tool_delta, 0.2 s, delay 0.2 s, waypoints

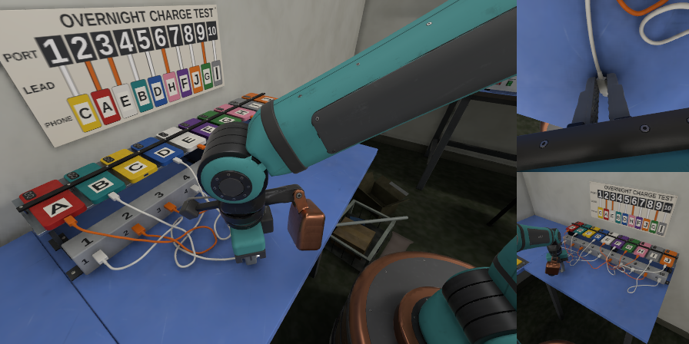R -23 389 262, 4 100 7, -18 -7 98, 12. Camera 403, -1 59 80, 100 2 0

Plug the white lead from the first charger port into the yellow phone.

R480497491521500504488
